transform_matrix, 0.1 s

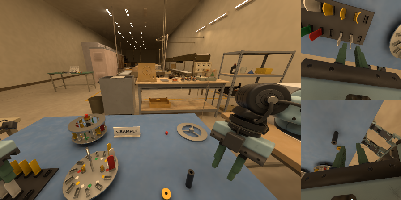R 413 -217 155, -12 24 -96, -87 -49 -1, 28. L 451 433 103, 0 0 -100, 0 -100 0, 22. Base. Camera 228 -4 434, 94 -4 -35, -5 -100 0
right matrix: 0.474 -0.872 -0.122 0.413 -0.838 -0.489 0.242 -0.217 -0.270 -0.012 -0.963 0.155; gripper: 0.028
left matrix: 1.000 0.000 -0.003 0.451 0.000 -1.000 -0.002 0.433 -0.003 0.002 -1.000 0.103; gripper: 0.022
base: 0.000 0.000 0.000

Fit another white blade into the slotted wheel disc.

left matrix: 1.000 0.000 -0.003 0.451 0.000 -1.000 -0.002 0.433 -0.003 0.002 -1.000 0.099
